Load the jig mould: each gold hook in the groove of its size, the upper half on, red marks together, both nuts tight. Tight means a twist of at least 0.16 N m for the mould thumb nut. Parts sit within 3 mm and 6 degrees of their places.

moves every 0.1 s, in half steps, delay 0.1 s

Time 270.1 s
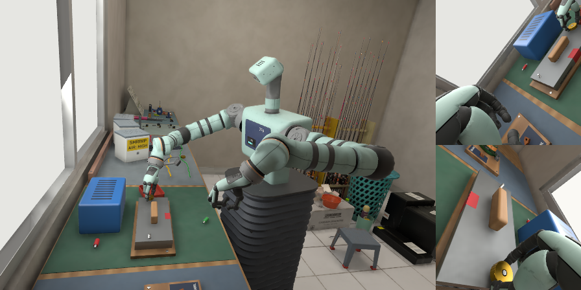C517 R449629478500600500473500404013t513522604i513559605m505537554e464590574 L516588399500600500600500506005t514474590i515448592m505463562e611547413

Rt493497500i506503500m500500502
Rt488501500i512498500m500500502
Rt486506500i514494500
Rt490508500i510492500m500500502
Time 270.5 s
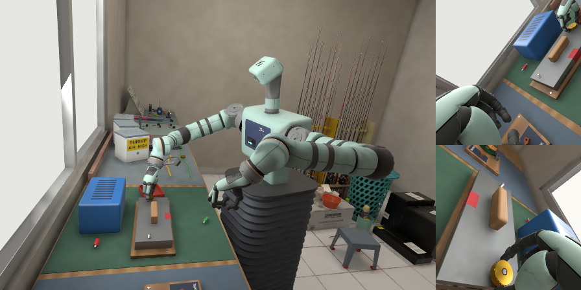C517 R449629479500600500473500404015t502521604i525560606m505537556e464590574 L516588399500600500600500506005t514474590i515448592m505463562e611547413

Rt498510500i502491499
Rt508514499i494486497
Rt513516497i491484495
Rt514510499i492487496m500500501
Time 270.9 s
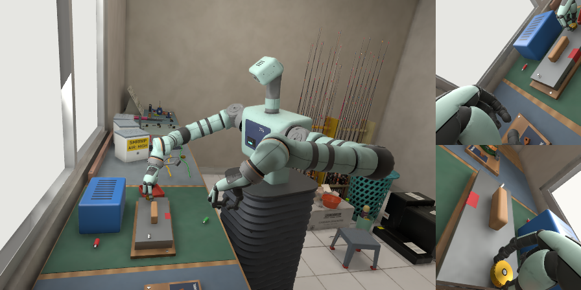C517 R449629478500600500473500404003t500530604i526552605m505537558e464590574 L516588399500600500600500506005t514474590i515448592m505463562e611547413

hold
Rt514510497i492487495
Rt515511496
Rt516512495i492487494
Rt516513495i492486494
Rt517514495
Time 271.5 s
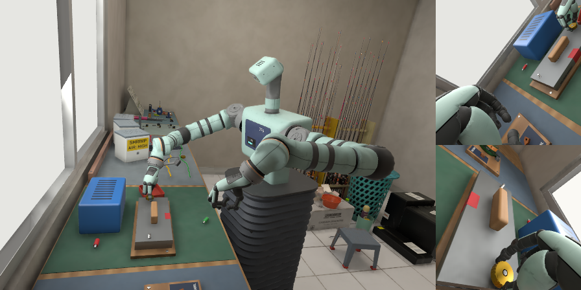C517 R450629478501600500474500404005t500528603i523554605m505537558e464590574 L516588399500600500600500506005t514474590i515448592m505463562e611547413

Ri494484494
Ri495484495
Rt512495501i495502500
Rt512492501i497505500
